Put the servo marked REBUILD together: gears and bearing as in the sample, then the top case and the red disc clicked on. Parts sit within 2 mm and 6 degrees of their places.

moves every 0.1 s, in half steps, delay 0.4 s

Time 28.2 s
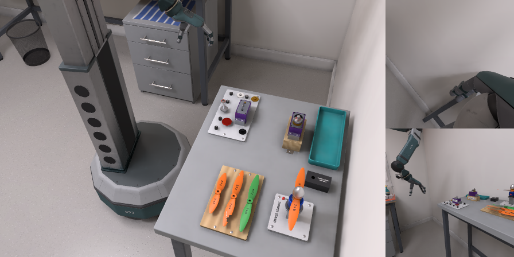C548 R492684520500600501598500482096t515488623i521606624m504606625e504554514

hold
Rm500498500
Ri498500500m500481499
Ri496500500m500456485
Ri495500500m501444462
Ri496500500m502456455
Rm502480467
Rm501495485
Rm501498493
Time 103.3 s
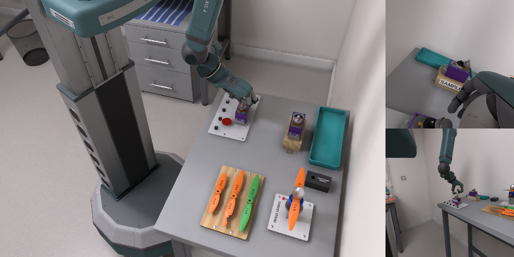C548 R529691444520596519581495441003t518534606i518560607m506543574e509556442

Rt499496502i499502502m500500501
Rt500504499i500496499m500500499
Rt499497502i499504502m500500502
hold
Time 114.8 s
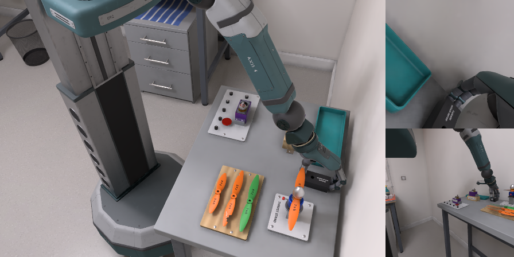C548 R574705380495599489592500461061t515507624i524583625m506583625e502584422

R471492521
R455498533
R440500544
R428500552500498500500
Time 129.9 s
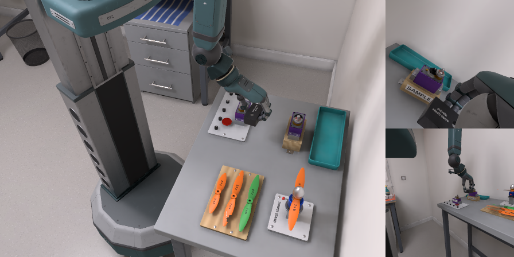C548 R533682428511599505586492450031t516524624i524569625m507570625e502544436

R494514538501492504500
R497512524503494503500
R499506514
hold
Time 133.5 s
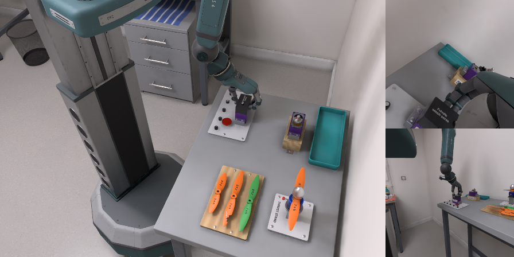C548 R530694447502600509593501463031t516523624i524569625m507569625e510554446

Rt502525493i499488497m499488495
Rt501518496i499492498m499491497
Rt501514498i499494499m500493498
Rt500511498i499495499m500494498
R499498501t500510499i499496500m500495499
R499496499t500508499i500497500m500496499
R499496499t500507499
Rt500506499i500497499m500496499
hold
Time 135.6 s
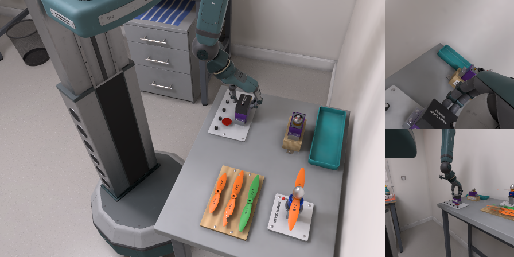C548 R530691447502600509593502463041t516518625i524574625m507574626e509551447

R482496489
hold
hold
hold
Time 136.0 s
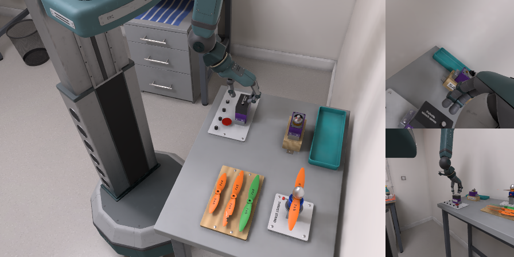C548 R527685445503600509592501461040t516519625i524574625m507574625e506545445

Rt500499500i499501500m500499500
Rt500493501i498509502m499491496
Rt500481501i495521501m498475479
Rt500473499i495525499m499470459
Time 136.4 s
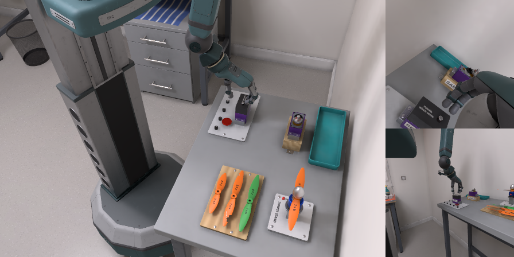C548 R526685444503600509592501460040t515520625i524574625m507574625e506545445

Rt500475497i494522496m501479458
Ri495513497m501492473
Rm501500487
Rm500501494
hold
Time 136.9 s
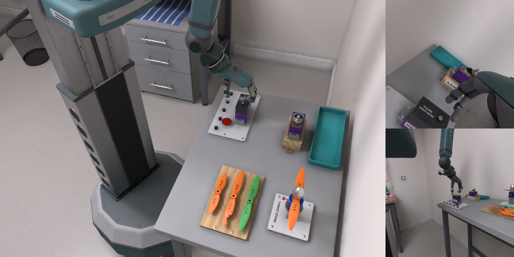C548 R526685444503600509592501460057t515499625i519596626m505546596e506545445

hold
hold
hold
hold
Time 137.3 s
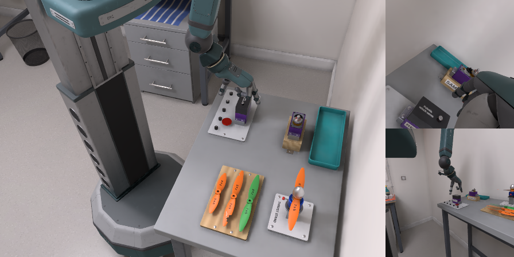C548 R526685444503600509592501460071t515488623i515606624m506544575e506545445

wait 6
R490496501t500513502i500494502
R480492502t501517500i500489502
R467494503499500499500t500517497i500488502
R459498502496498498500t500512490i500489498
R452502503494496497500t501512484i500491493
R452506503493496495500i500490487
R455516504493496495500t501510491i501489484
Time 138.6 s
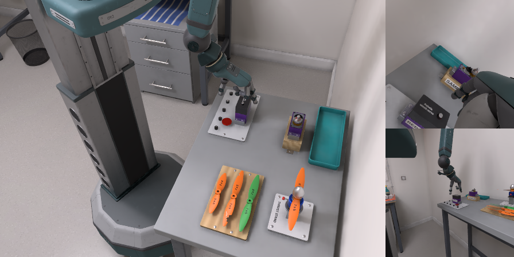C548 R523684445503600509592501460055t515501624i515597626m506544574e506545444

R460528504492494497500t500504496i501489488
R470540503493494498500t500503499i501496494
R477546502493494498500t500502499i500497498
R484546501494496497500t500501499i500498499
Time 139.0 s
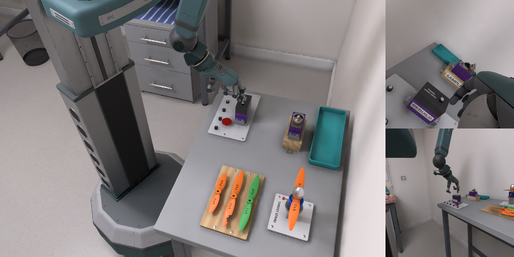C548 R513685445505600505593497462033t516515609i515583617m506544574e507550442

R492544500494496497500t500505499i501493498m500499498
R497540500496496498500t500501500i500497500m500499500
R500534500t500507499i501493498m500500497
R500520500499498499500t500498500i500502501m500500501
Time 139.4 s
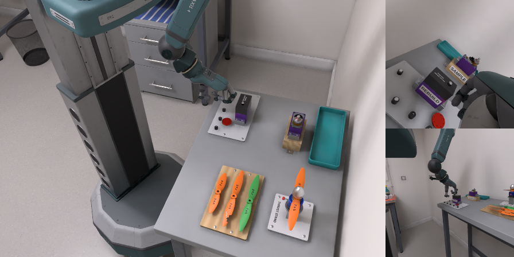C548 R508693446506600500594494467025t516519607i516576608m506544574e510564440

hold
Rt500496501
R500500500
hold
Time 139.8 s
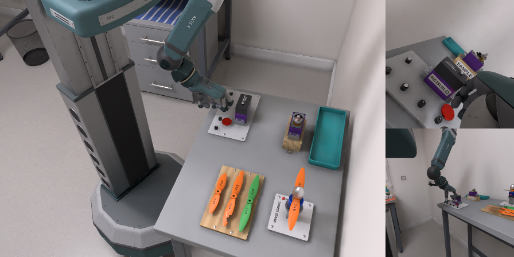C548 R507701445508600498595492469018t516524606i517569606m506544573e511572440

R504504504504502499500
R508510509506504497500
R505516509509508498500
R503518506509510498500
R501520504509510498500
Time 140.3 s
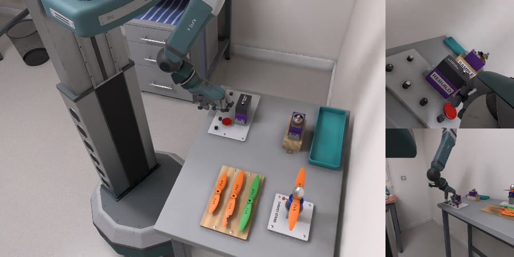C548 R507702446508600497595491469023t516520607i517573607m506543574e511572441

R501522501507508496500
R500520503
R500518500501502499500
R500510494500502500500
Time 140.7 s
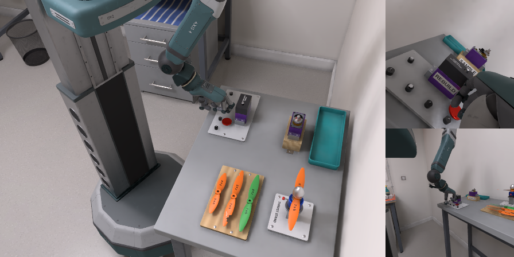C548 R508705447510599503593492463023t516520607i517573607m506543574e511576441

R503504489500504500500
R505500485500504500500
R503500486500504500500
R503500486500504500500
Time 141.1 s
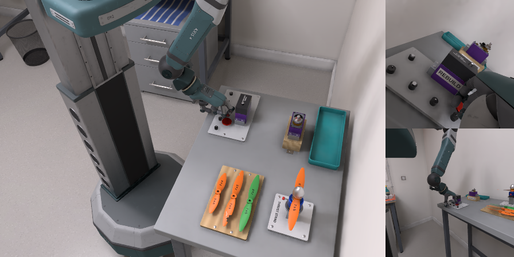C548 R509709448512599505591491460023t516520607i517573607m506543574e511580441

R502500487500504500500
R502498490
hold
R500490500
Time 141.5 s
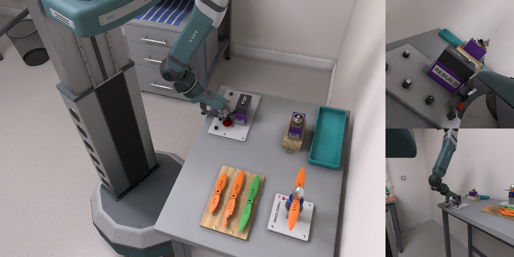C548 R509709445512599505590491458023t516520607i517573607m506543574e511580439

R500480500500498503500
R509476492497496506500
R519480480495496510500
R526488469495496513500
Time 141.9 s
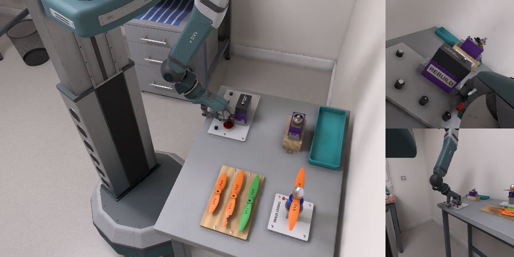C548 R510709443512599505589491456023t516520607i517573607m506543574e510578438

R530496465495494513500
R526504469495494510500
R521508475497496508500
R512506486
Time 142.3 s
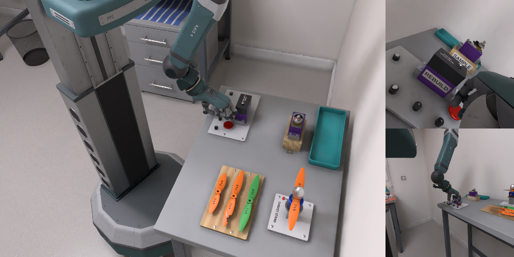C548 R512705441507600503591495459023t516520607i517573607m506543574e509570436

R503502494
hold
hold
R500512500
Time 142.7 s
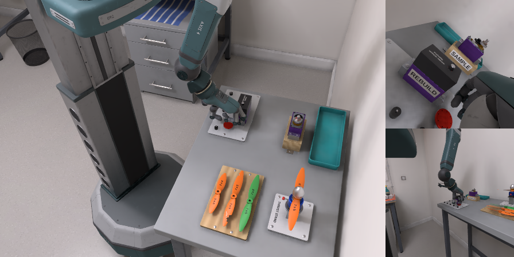C548 R517706435500600500592500462023t516520607i517573607m506543574e508567434

R499522501
R499524501
R499518501
R500510500
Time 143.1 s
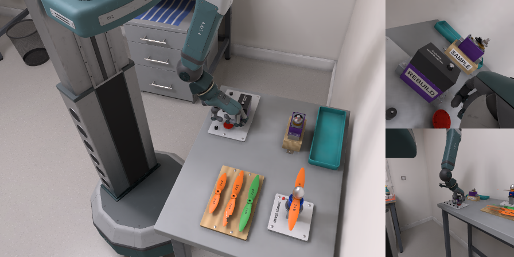C548 R517706435500600500592500462023t516520607i517573607m506543574e508568434

R500504500
hold
hold
Rt501505500i500495501
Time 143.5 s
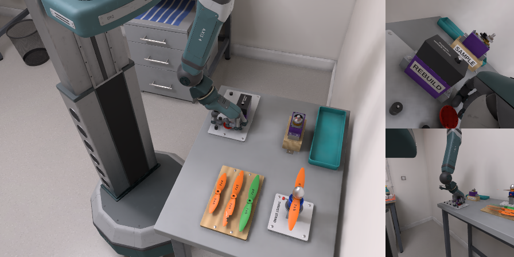C548 R517710435500600500592500462023t516520607i517573607m506543574e509572434

hold
Ri500495500
Rt500503500i501495500
Rt499499499i500498499
Rt500501499i501496499m500500498
Rt500505498i501495498m500500497
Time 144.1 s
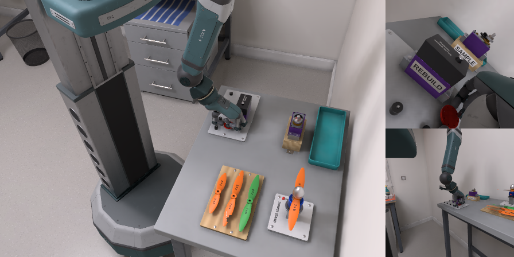C548 R517710435500600500592500462017t517524607i517569608m506543574e509572434

Ri501494498m500500497
R500496500t501507498i501493498m500500497
R500490500t501507498m500500497
R500482500i501493498m500500497
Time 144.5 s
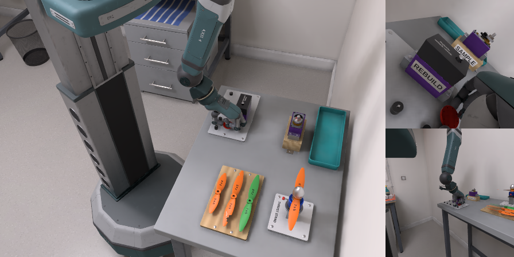C548 R517710435500600500592500462017t517523606i517567607m506543573e509572434

R500472500i501492497m500500497
R503456500m500500497
R506438503500498500500
R515430511500494500500m500500497
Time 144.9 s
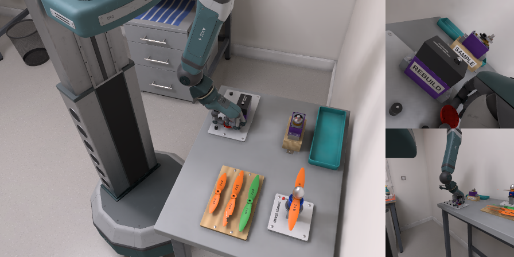C548 R517709435500600500592500462014t517526606i517567608m506543569e509570434

R529434523500490500500
R538452527500488500500
R541476530500488500500m500501498
R534494526500490500500
